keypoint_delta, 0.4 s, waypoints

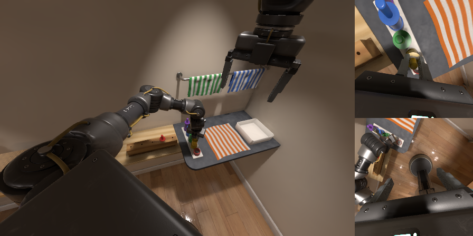R 183 162 281, 0 100 0, 82 0 -57, 110. L 126 660 499, 10 97 22, 91 0 -41, 23. Base. Head 35 44. Camera 780, 0 69 72, 100 0 0

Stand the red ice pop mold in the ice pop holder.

R500500500 L500488499512500495488500505
